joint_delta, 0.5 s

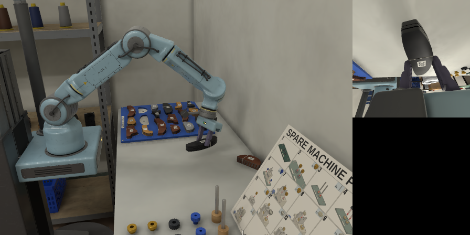R joints 14 48 5 83 -38 78 -47, 587 -138 858, -30 -14 -94, 40 -92 1, 38. Torso joints 469. Base. Camera 351 -1164 1367, 13 92 -37, 99 -15 -3

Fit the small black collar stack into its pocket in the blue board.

R407424491669717407905490 B500500500
